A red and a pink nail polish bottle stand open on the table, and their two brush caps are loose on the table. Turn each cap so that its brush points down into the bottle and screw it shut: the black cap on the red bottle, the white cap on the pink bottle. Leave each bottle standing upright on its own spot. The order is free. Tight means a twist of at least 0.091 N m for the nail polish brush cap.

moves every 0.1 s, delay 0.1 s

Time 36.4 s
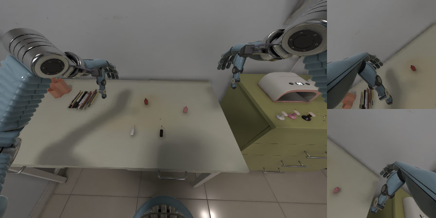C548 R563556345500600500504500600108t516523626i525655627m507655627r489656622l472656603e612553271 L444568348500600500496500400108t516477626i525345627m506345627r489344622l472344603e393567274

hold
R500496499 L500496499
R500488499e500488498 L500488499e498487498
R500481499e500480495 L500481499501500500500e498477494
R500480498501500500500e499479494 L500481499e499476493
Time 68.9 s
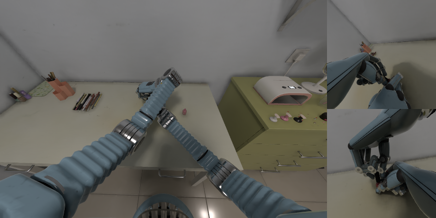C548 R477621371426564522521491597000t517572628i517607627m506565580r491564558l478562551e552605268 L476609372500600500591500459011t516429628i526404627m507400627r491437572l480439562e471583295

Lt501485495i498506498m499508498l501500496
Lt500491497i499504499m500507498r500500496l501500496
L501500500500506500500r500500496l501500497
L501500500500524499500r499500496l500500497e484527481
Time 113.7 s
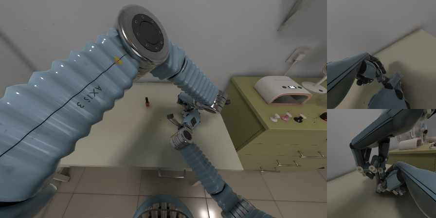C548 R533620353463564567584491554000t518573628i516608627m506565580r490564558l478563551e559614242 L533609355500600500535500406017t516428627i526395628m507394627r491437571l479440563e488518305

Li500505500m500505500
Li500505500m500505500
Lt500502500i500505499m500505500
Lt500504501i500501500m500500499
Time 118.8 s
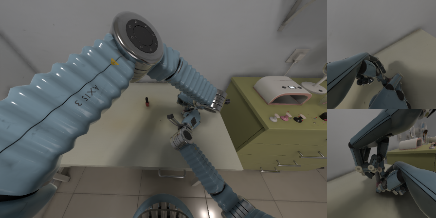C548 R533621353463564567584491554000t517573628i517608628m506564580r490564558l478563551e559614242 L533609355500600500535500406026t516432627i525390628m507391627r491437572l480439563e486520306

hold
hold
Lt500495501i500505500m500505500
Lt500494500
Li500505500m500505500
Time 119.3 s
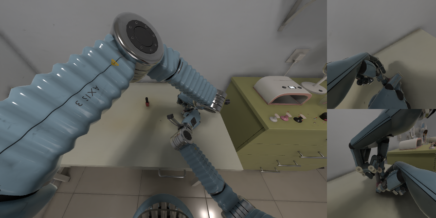C548 R533621353463564567584491554000t517573628i516608628m506564580r490564558l478563551e559614242 L533609355500600500535500406018t516428627i525394628m507394627r491437572l480439563e486520306

Lt500498499i500505500m500505500
Lt500499500i500505500m500505500
Lt500504501i500505500m500505500
Li500505500m500505500
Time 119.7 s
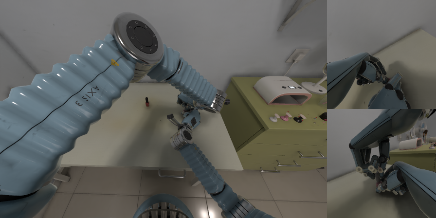C548 R533621353463564567584491554000t518573628i516608628m506564580r490564558l478563551e559614242 L533609355500600500535500406011t516427627i525399628m507400627r491437572l480439563e486520306

Li500500499m500502500
Lt500496499i500501499m499502499r500500498l500500499
Lt500490497i499504498m499504498r500501496l501500496
Lt501487495i499507498m499506497
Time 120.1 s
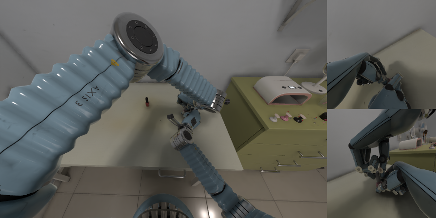C548 R533621353463564568584491554000t518573628i516608628m506564580r490564558l478563551e559614242 L533609355500600500535500406008t516426627i525401627m506402627r491437570l479439561e486520306

Lt501494498i499504499m500504499r500500496l501500496
L500500500500510500500t501493497i499507499m500507499r500500496l501500497
L500499501500529500500t501493497r499500496l501500497
L500500500500543499500t500491496r499500496l500500497e459477509
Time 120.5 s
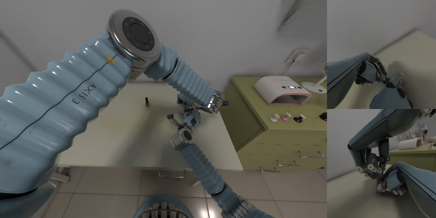C548 R533621353463564568584491554000t518573628i516608628m506564580r490564558l478563551e559614242 L533609356499600500516500401006t517426627i525402627m507404627r491438565l480439557e480517308

L500500499500547499500t500490495i499507498m500506498r499500496l500500497
L500499498499547499500t500488495i498508498r500500496l500500497
L500499498499547499500m499506498l500500497e450495505
L500499498499547499500i498509498m499508498r500499498l500499497
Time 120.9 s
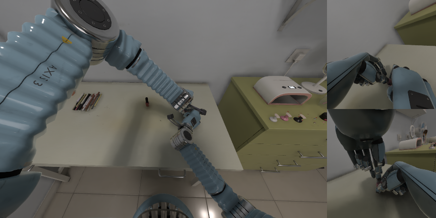C548 R533621353463564567584491554000t518573628i516608628m506564580r490564558l478563551e560614242 L533609356500600500448500414006t517426626i525402627m507404627r491438561l479439553e460512311

L501499498499548499500r499498498
L500499499499548499500
L499499499500547499500
L498499499500536499500t501488496m500506498r500498499
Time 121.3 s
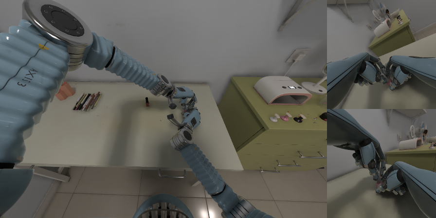C548 R533620353463564567584491554000t518573628i516608628m506564580r490564558l478563551e560614242 L534609355499600501405500470005t516426626i526403627m506406627r490437559l478438551e448519313

L498499500499517500500
L499499500499505500500
hold
hold
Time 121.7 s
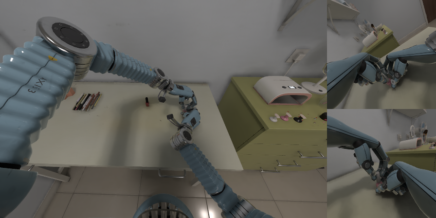C548 R533620353463564567584491554000t517572628i516607628m506564580r490564558l478563551e559614242 L533610355500600500401500485005t517426626i526402627m507406627r491435558l478438551e448523313

L500500500500500500500
hold
hold
hold
L500499499499499500500t500493497i499506498m499504498
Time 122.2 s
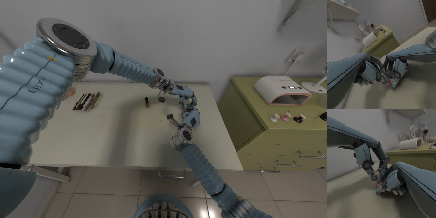C548 R533621353463564567584491554000t518572628i516607628m506564580r490564558l478563551e559614242 L533610356500600501401500486005t517426626i526402627m507406627r491435558l478438551e448523313

L500499499499498500500t500499500i500501500m500501500
L500499499499497500500t500502500i500498500m500498500
L500499500500493500500t500504500i500496500m500496500
L501499500500478500500t500505501i500491500m500488500r500501502l500500502
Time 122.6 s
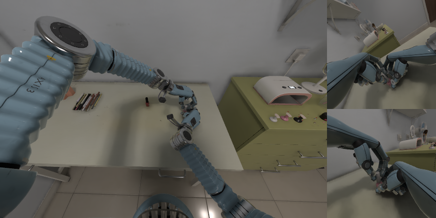C548 R533620353463564567584491554000t518572628i516607628m506564580r490564558l478563551e559614242 L533609355500600500402500480009t517428626i526400628m507404627r491435558l478438551e447522313

L502499500499462500500t500506501i500488500m500483500r500500502
L501499500500454500500t500502500i499491500m500484499r500501508l501501507
L500500500500453501500t499504500i499497500m500494500r500501506l500501504
L499500501500453501500t499503500m500501500r500500503l501501507e540488497
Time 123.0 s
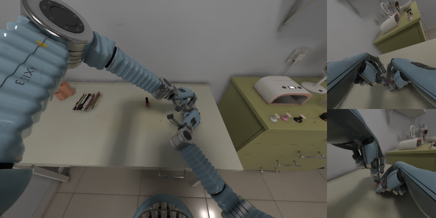C548 R533621353463564568584491554000t518573628i516607628m506564580r490564558l478563551e560614242 L533609355501600499432500427028t517432627i526389628m507386627r491437565l478439557e453513312

L499500501500453501500r500502505l501500505
L499500500500454501500t500501499i500501500m500502500l502501504e552502494
L499500500501454502500t501495498r500501504l501500502
L500500500501453502500m500501500r500499502l501500501e554516489
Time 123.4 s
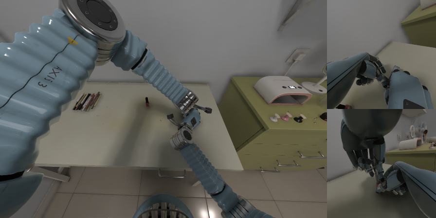C548 R533621353464564568584491554000t518573628i516607628m506564580r490564558l478563551e559614242 L533609356501600500494500400029t516435627i526390628m507389627r491439569l479440562e473514310

L500501499500456501500
L501500498500473501500r499499502
L500500498500490501500
L499500499
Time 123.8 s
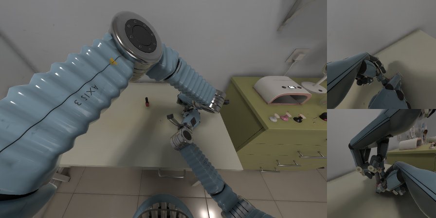C548 R533621353463564567584491554000t518573628i516607628m506564580r490564558l478563551e559614242 L533609355500600500535500406025t516432627i526390628m507390627r490437571l479440563e486520306

hold
Lt500498501i500505500m500505500
Lt500494500
Li500505500m500505500
Li500505500m500505500
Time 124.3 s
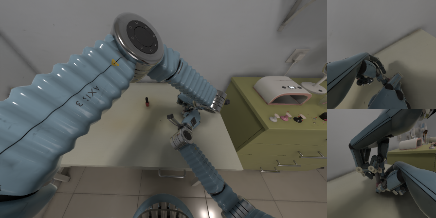C548 R533621353463564567584491554000t518573628i516607628m506564580r490564558l478563551e559614242 L533609355500600500536500407017t517428627i526394628m507394627r490437571l479440563e486520306

Li500505500m500505500
Lt499504501i500505499m500505500
Li500505500m500505500
Li500505500m500505500
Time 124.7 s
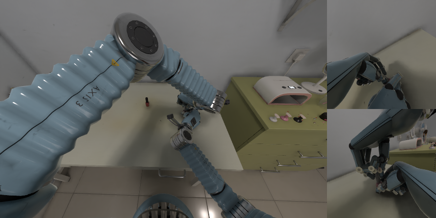C548 R533621353463564567584491554000t518573628i516607628m506564580r490564558l478563551e559614242 L533609355500600500536500407011t516428627i526400627m507400627r490437571l479440563e486520306

Lt500499500i500501500m500500499
Lt501490497i499501499m500501499r500500499l501500499
Lt501485495i499504498m500504498r500500496l501500496
Lt501488496
